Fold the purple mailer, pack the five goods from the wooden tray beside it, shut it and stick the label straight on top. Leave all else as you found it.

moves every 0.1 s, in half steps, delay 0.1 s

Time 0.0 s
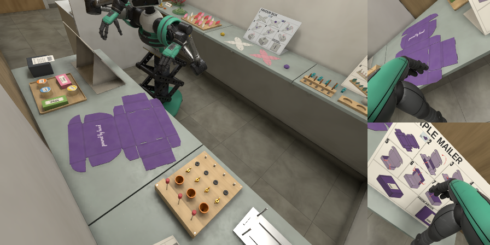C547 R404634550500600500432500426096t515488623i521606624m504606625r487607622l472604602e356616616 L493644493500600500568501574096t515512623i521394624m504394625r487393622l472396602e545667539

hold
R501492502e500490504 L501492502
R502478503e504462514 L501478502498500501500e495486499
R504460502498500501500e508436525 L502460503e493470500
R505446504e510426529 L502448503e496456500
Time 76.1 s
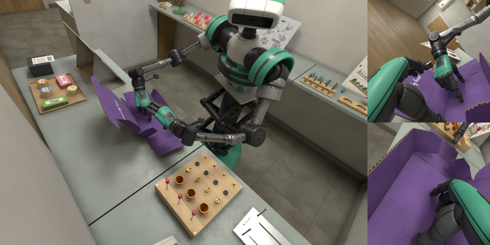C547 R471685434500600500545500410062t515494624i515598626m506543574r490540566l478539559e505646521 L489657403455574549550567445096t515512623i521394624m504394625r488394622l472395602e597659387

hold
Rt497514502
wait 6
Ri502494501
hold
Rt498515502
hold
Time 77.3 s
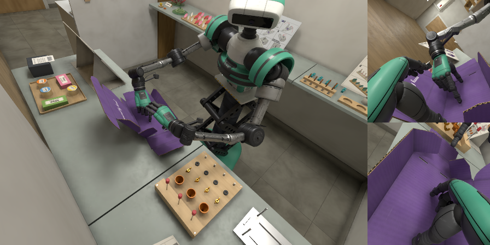C547 R471685434500600500545500410062t515494624i515598625m506543574r490540566l478539559e505646521 L489657404455574549550567445096t515512623i521394624m504394625r488394622l472395602e596659387

hold
hold
hold
hold
hold
hold
hold
hold
Ri502493502
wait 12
Ri501493501
hold
hold
hold
hold
hold
hold
Ri502493502
hold
hold
hold
hold
hold
hold
hold
hold
hold
hold
Rt498514501
hold
hold
hold
Rt498515502
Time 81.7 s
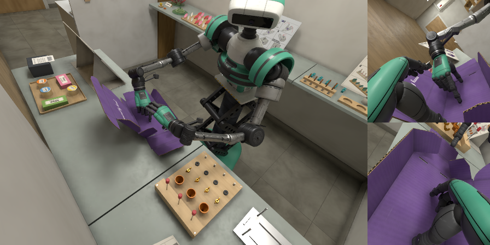C547 R471685434500600500545500410062t515494624i515598626m506543574r490540566l478539559e505646521 L489657404455574549550567445096t515512623i521394624m504394625r488394622l472395602e596659387

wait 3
Ri501493501 L521506453503492501500
Rt498516502 L543510407504482502500
L556518386504476502500
L553526392503476501500
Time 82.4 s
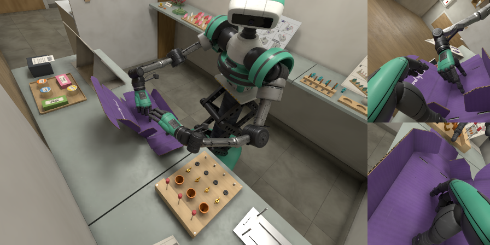C547 R471685434500600500545500411062t515494624i515598625m506543574r490540566l478539559e505646521 L495658392450573546553568450096t515512623i521394624m504394625r488394622l472395602e602660386

L545542406501480502500
L534556427501484502500
L515564466
L494560501e504510511
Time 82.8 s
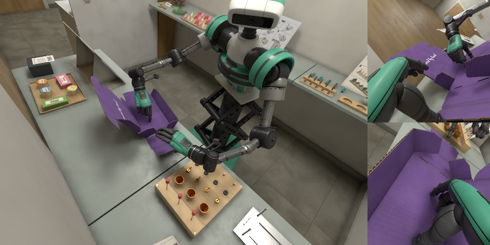C547 R471685434500600500545500411062t515494624i515598625m506543574r490540566l478539559e505646521 L504667374443572540559570459096t515512623i521394624m504394625r488394622l472395602e612661386

L480538526e497508511
Rt499516502 L476512535
Ri502493502 L480490528
L486478520
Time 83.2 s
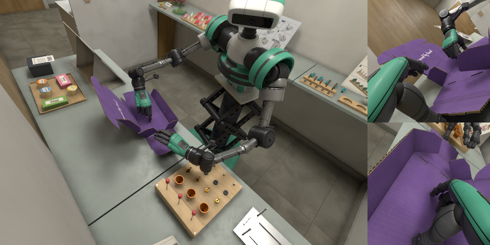C547 R471685434500600500545500411061t515495624i515598625m506543574r490540566l478539559e505646521 L500673379443572540559570459096t515512623i521394624m504394625r488394622l472395602e611663388

L487470517500502500500
L485468523500506500500
L482470529500512500500
L479478535502514499500
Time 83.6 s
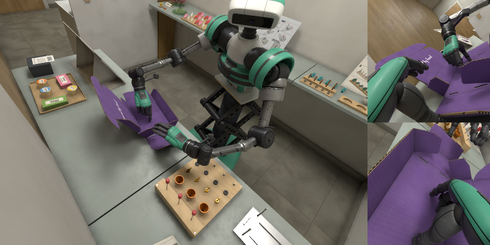C547 R471685434500600500545500411061t515495624i515598626m506543574r490540566l478539559e505646521 L498666385445572542557569456096t515513622i521394624m504394625r488394622l472395602e609662387

Ri502493501 L477488539502514499500
L476496542500514500500t501498501
L478502541500514500500t502497501
L478510538503514501500t502495501
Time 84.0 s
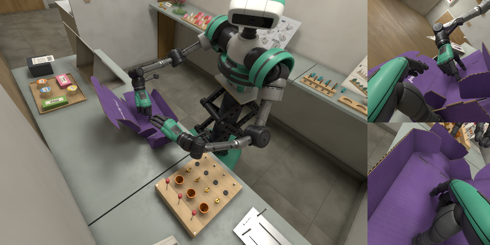C547 R471685434500600500545500411061t515494624i515598625m506543574r490540566l478539559e505646521 L494664392449572547553569450096t514515622i521394624m504394625r488394622l472395602e604661387

L481516530503512501500t503494501
L483518526500510500500t503494501
L489512516500506500500
Rt499515502 Lt502496501
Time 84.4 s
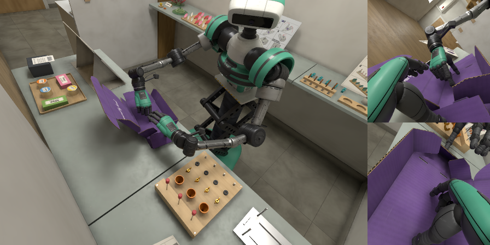C547 R471685434500600500545500411061t515494624i515598625m506543574r490540566l478539559e505646521 L491666399453573551549569446096t516511622i521394624m504394625r488394622l472395602e599661389

L497504499
Ri501493502 Lt501497501
hold
hold
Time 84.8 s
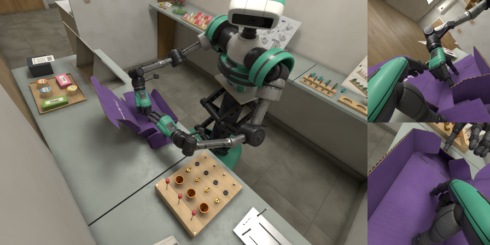C547 R471685434500600500545500411061t515495624i515598626m506543574r490540566l478539559e505646521 L491666399453572551548569446096t516510623i521394624m504394625r488394622l472395602e598661389

hold
hold
Ri501493501
hold
hold
hold
Ri501494501
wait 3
Lt500498501
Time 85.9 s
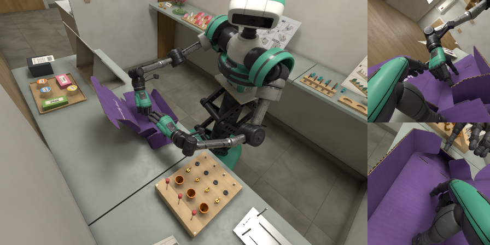C547 R471685434500600500545500411061t515495624i515598625m506543574r490540566l478539559e505646521 L491666399453572551548569446096t516509623i521394624m504394625r488394622l472395602e598662389

Rt499514502
hold
Lt500498500
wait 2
Ri502494502
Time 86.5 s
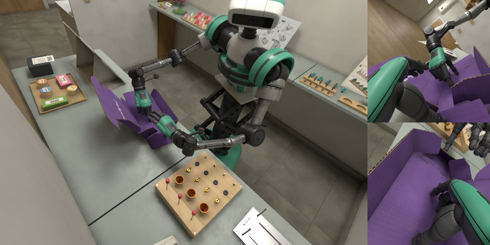C547 R471685434500600500545500411061t515494624i515598625m506543574r490540566l478539559e505646521 L491666399453572551548569446096t515509623i521394624m504394625r488394622l472395602e599662389

hold
Lt501498501
hold
hold
Lt501498500
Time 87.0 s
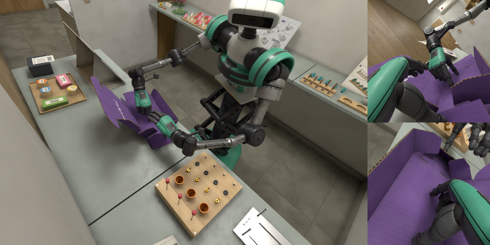C547 R471685434500600500545500411061t515495624i515598626m506543574r490540566l478539559e505646521 L491666399453572551548569446096t515510623i521394624m504394625r488394622l472395602e598662389

Ri501494501
hold
hold
Rt499513501i501494500
Lt500499500
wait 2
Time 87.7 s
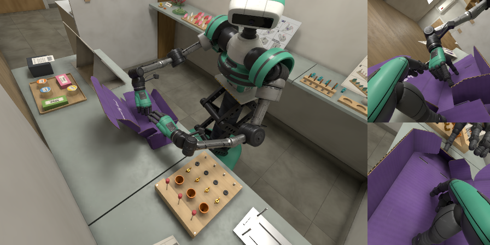C547 R471685434500600500545500411062t515494624i515598625m506543574r490540566l478539559e505646521 L491666399453572551548569446096t516509623i521394624m504394625r488394622l472395602e598662389

Ri502494502
hold
Rt500514502
Rt499514502
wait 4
Rt499513502i501494502
hold
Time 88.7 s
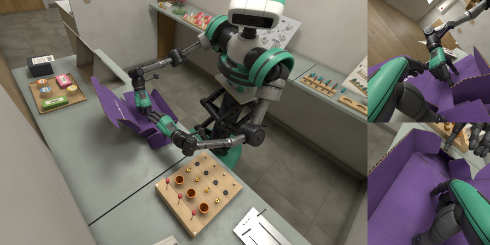C547 R471685434500600500545500411062t515494624i515598625m506543574r490540566l478539559e505646521 L491666399453572551548569446096t516510622i521394624m504394625r488394622l472395602e599662389

hold
L491508505
L488518514
L487524517
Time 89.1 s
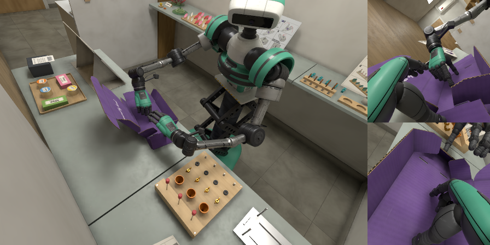C547 R471685434500600500545500411061t515494624i515598626m506543574r490540566l478539559e505646521 L491667399453572551548569446096t516510622i521394624m504394625r488394622l472395602e598662389

L489526516
L488526512
L490526511
Ri501495501 L491518505
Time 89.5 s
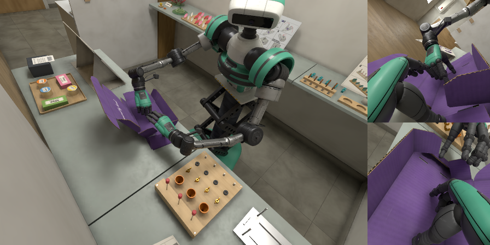C547 R471685434500600500545500411061t515494624i515598626m506543574r490540566l478539559e505646521 L489671403453572551548569446096t515509623i521394624m504394625r488394622l472395602e597663392

L496510500
Ri501495500 L497504499
hold
Ri502495500
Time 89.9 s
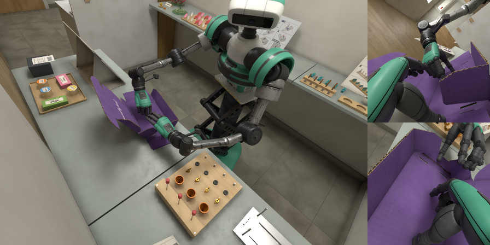C547 R471685434500600500545500411061t515494624i515598626m506543574r490540566l478539559e505646521 L489673404453572551548569446096t515508623i521394624m504394625r488394622l472395602e597663393

hold
Ri502495501
hold
Ri501495502 Lt501500500
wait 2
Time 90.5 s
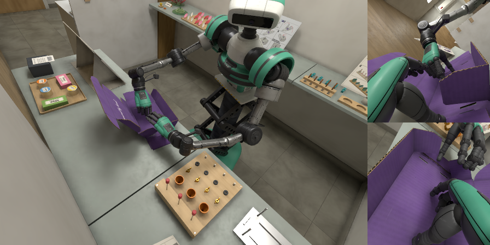C547 R471685434500600500545500411061t515495624i515598625m506543574r490540566l478539559e505646521 L489673404453572551548569446096t515508623i521394624m504394625r488394622l472395602e597663393

Rt500513502
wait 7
Lt502500500
L498500497
Rt500512502 L505482485
L513462471
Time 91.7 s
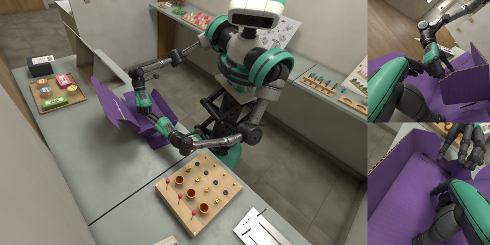C547 R471685434500600500545500411061t515495624i515598625m506543574r490540566l478539559e505646521 L489673403453572551548569446096t516508623i521394624m504394625r488394622l472395602e597663392

Rt500512501 L520458456
L526470445t500501500
L529498443e517486478
L525524448t498503501e517492485
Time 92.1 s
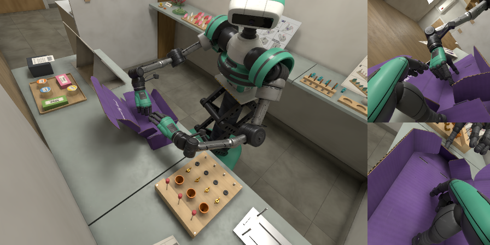C547 R471685434500600500545500411061t515495624i515598625m506543574r490540566l478539559e505646521 L493665396453572551548569446096t517508623i521394624m504394625r488394622l472395602e599661388

L516544468t498504500
Rt500512502 L504550486
L494534501
Rt500513502 L490516511
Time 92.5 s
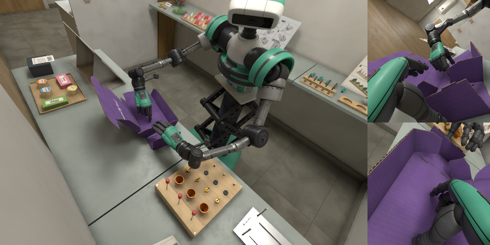C547 R471685434500600500545500411062t515494624i515598625m506543574r490540566l478539559e505646521 L498672389453572551548570447096t515512623i521394624m504394625r488394622l472395602e601661387

L489504513
L489502513
hold
hold
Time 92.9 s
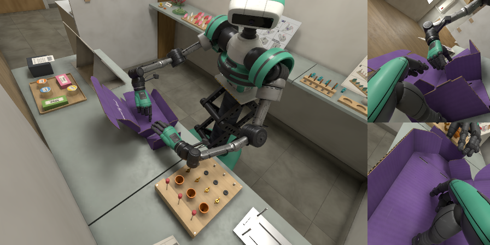C547 R471685434500600500545500411061t515495624i515598625m506543574r490540566l478539559e505646521 L496674391453572551548569446096t515513622i521394624m504394625r488394622l472395602e601662388

Ri501495502 L496494500
L495486503
L493476504t500498501
L492470507
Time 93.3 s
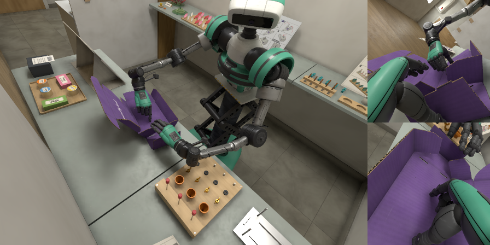C547 R471685434500600500545500411061t515495624i515598626m506543574r490540566l478539559e505646521 L496672392453572551548569446096t515514622i521394624m504394625r488394622l472395602e601661388

L489466513t501496501
Ri501496500 L487466517
L483466522t501496501
Ri502496499 L482470525
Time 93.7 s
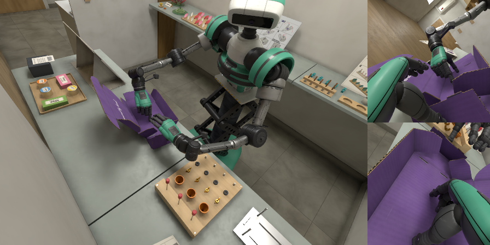C547 R471685434500600500545500411061t515495624i515598626m506543574r490540566l478539559e505646521 L494665394453572551548569446096t515512623i521394624m504394625r488394622l472395602e600661388

L489484516
L493496504
hold
Rt500513502i501495502
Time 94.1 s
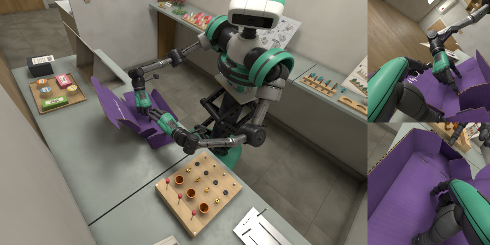C547 R471685434499600500545500411062t515494624i515599624m506543574r490540566l478539559e505646521 L492661398453572551548569446096t515511623i521394624m504394625r488394622l472395602e599660388

L497502499t500498500
hold
Ri501494502 Lt500497500
hold
hold
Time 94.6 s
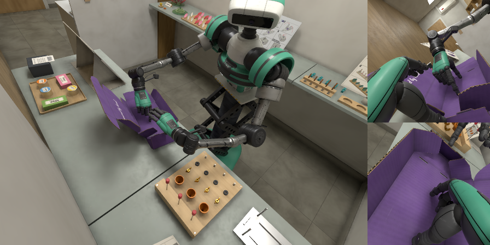C547 R471685434500600500545500411061t515495624i515598625m506543574r490540566l478539559e505646521 L492661398453572551548569446096t515509623i521394624m504394625r488394622l472395602e599660388

Lt500498501
Ri501495501
hold
Lt501499500
Rt501513502 Lt501500500
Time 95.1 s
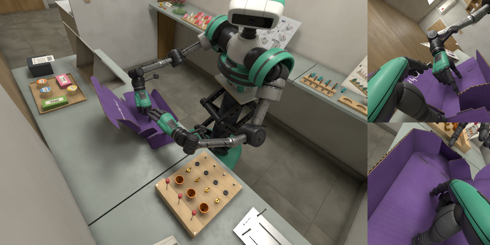C547 R471685434500600500545500411061t515495624i515598625m506543574r490540566l478539559e505646521 L492661398453572551548569446096t515508624i521394624m504394625r488394622l472395602e599660388

hold
hold
hold
Lt500498501i500501500m500501500
L500506496t499490502i500505501m500505500r500505500l500503502
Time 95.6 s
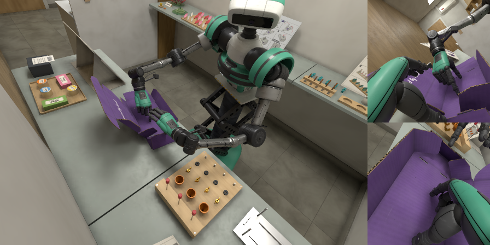C547 R471685434500600500545500411061t515495624i515598625m506543574r490540566l478539559e505646521 L492661398453572551548569446096t516509623i521394624m504394625r488394622l472395602e599660388

L503510494499500498500t499491501i500506501
L505514492t500494500i500507501m500505500r500504500l500503502
L505514492499502498500t500498499i500506500m500505500r500504500l500504502
L504516491498502497500t500497500i500505500m500505500r500505500
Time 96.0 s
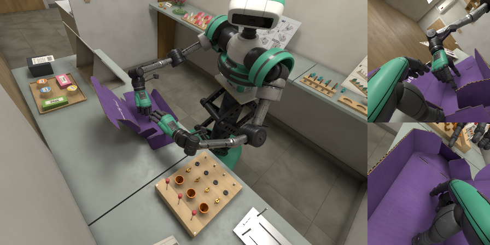C547 R471685434500600500545500411061t515495624i515598625m506543574r490540566l478539559e505646521 L493663397454573551549569446084t515500625i521402626m504400625r488399622l472399604e599660388

L505516488498502497500t500495500i500504500m500505500l500503501
L506516487496502498500t500494500i500505500m500505500r500505500
Rt500512502 L506514487495502496500t500495500i500505500m500505500r500505500
L505514488494502494500t500495500i500505500m500505500r500505500l501504502
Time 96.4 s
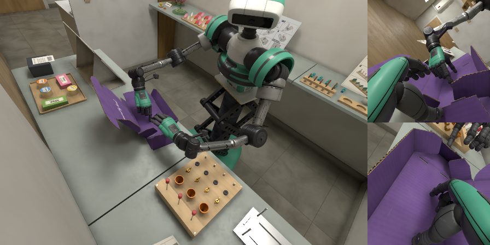C547 R471685434500600500545500411061t515495624i515598625m506543574r490540566l478539559e505646521 L495666395456575550549566444071t515494624i521409625m504406625r488405622l472403606e600660387

L503512489494504494500t500496500i500505500m500505500r499505500l501509504
L502510492494504494500t500496500i500505500m500505500r499505500l501514503
L500508493494504494500t500496500i500505500m500505500r500505500l500509502
L500508493494502494500t500496500i500505500m500505500r500505500l500504500
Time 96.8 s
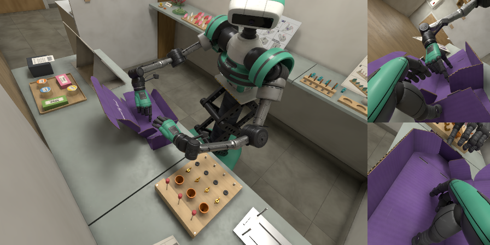C547 R471685434500600500545500411061t515495625i515598625m506543574r490540566l478539559e505646521 L496668393460579547550562440060t515489624i521415625m504413625r487412622l473415610e600659385

Rt500512501 L502510492494502494500i500505500m500505500r500505500l500503500
L503512494490504492500t500497500i500505500m499505500r500505500l500504500
L502514492487506489500t500497500i500505500m499505500r500505500l500504500
Ri500496501 L500512493487506489500t500496500i500505500m500505500r500505500l500503500
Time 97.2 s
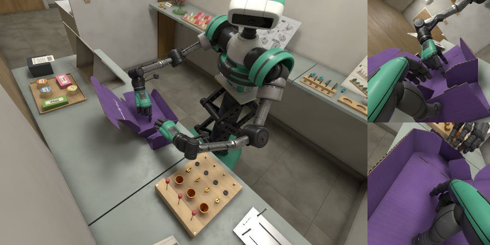C547 R471685434500600500545500411061t515494624i515598625m506543574r490540566l478539559e505646521 L498670392465583543552555435050t515485624i521422625m504419625r487418622l473419610e599657384

L500512493486504488500i500505500m500505500r500505500l500504500
L500510493487504489500t500496500i500505500m500505500r500505500
Rt501512502 L501510495488504491500t500496500i500505500m500505500r500505500l500504500
L500508496488502491500t500496500i500505500m500505500r500505500l500504500
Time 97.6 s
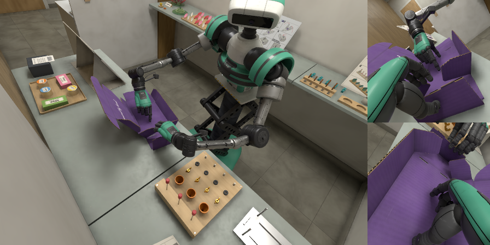C547 R471685434500600500545500411061t515495624i515598625m506543574r490540566l478539559e505646521 L499672390474589536553545428039t515481624i521428625m504425625r487424622l473424609e598654381

Rt501513502 L500508496488502491500t500496500i500505500m500505500r500505500l500504500
Ri501496500 L500508496488504491500t500496500i500505500m500505500r500505500l500504500
L500508496488504491500t500496500i500505500m500505500r500505500l500504500
L498510497487504489500t500496500i500505500m500505500r500505500l500505500
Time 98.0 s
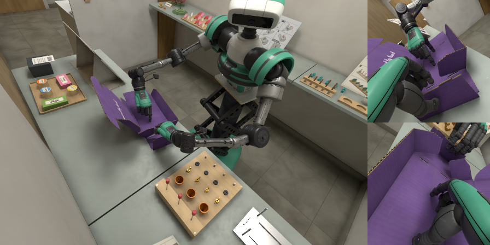C547 R471685434500600500545500411061t515495624i515598625m506543574r490540566l478539559e505646521 L500674389480594528554534423028t515476624i521434626m504432625r487431622l473429609e597652380

Ri501495501 L500510496484504489500t500496500i500506500m500505500r500505500l500505500
L500512496482504490500t500495500i500506500m500505500r500505500l500506500
L500512496482504490500t500495500i500506500m500505500r500505500l500506500
Ri501495502 L500508496485504490500t500495500i500506500m500505500r500505500l500506500
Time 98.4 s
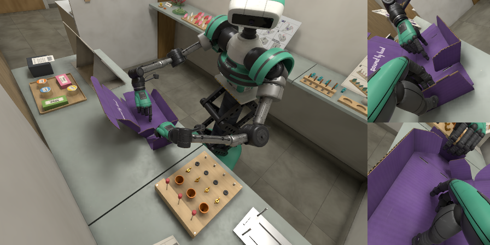C547 R471685434500600500545500411062t515495624i515599625m506543574r490540566l478539559e505646521 L500676388488598517554521418017t515471624i521441626m504438625r487437622l472436610e595650379

L500506496489504493500t500495500i500506500m500505500r500505500l500506500
L500506496491504493500t500495500i500506500m500505500r500505500l500506500
L500508496491504493500t500495500m500505500r500506500l500506500
Ri501495501 L498506497491504493500m500505500r500506500l500505500
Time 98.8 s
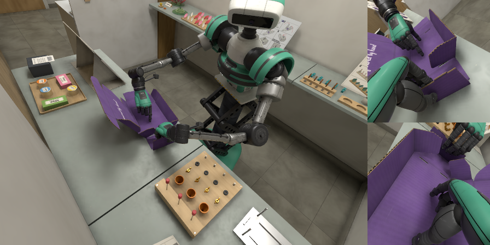C547 R471685434500600500545500411061t515495624i515598626m506543574r490540566l478539559e505646521 L501677387494599509552511416005t515466625i521448626m504444625r487443622l472443610e593648378

L498506497491502493500t500496499i500504499m500501500r500507500l500506500
L499506498492502495500t502483494i499511496m500503498r500507500l501505499
L500506496492500495500t504470486i498518492m501505496
L500508496492500495500t505464481i497520490m501507496r501507497
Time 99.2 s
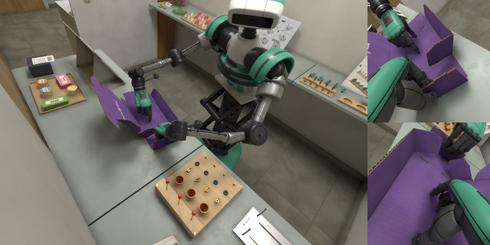C547 R471685434500600500545500411061t515495624i515598625m506543574r490540566l478539559e505646521 L501678387498600503551504414000t515463624i521451625m504448624r487450623l472449609e591647378

L498508497495500496500r502508496
Lt505464481i497521489m500507497
hold
Lm500506497
hold
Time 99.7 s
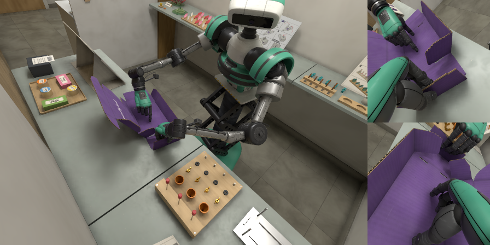C547 R471685434500600500545500411061t515495624i515598625m506543574r490540566l478539559e505646521 L502678386500600500551500414000t515462624i522451625m504450624r487450623l472450609e590646377

hold
L499502498498498497500
L497494499495498496500e499490494
L495484503492500495500
L492476507490500494500
L489470513485500490500
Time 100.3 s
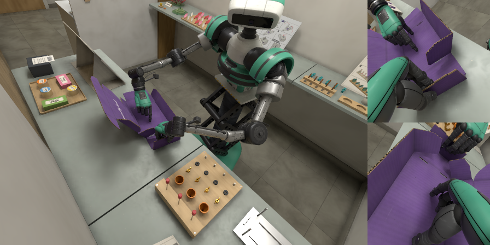C547 R471685434500600500545500411061t515495624i515598625m506543574r490540566l478539559e505646521 L501676386502600497551496414000t515462624i522451625m504450624r487450623l472450609e590644377

L487468517481498488500
L484466521480498489500
L482468525480500489500r502508496
L480470526478500487500
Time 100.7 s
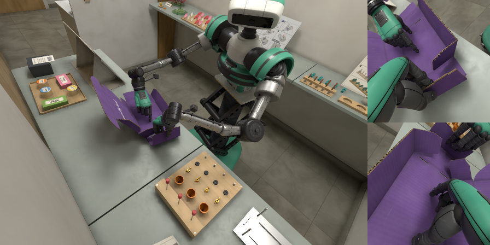C547 R471685434500600500545500411061t515495624i515598625m506543574r490540566l478539559e505646521 L500670390509598485551482416000t515463624i522451625m504450624r487450623l472450609e584640377

L480476526480500489500
L483482522482498490500
L487488517486498492500
L490492511
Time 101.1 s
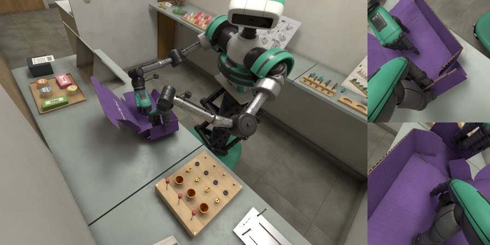C547 R471685434500600500545500411061t515495624i515598625m506543574r490540566l478539559e505646521 L497665394517594471548466419000t515462624i522451625m504450624r487450623l472450609e575636380

L495496503497500499500
hold
hold
Lr502509495
